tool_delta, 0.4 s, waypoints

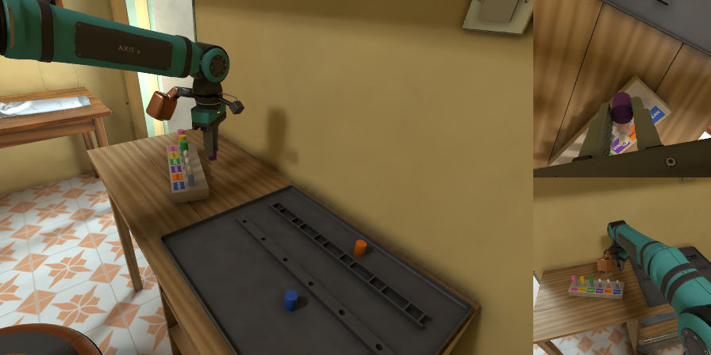R -133 359 740, 1 100 0, -26 0 -97, 23. Camera 1278, 2 51 86, 100 -5 0

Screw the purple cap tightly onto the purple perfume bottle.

R400446503500499401495
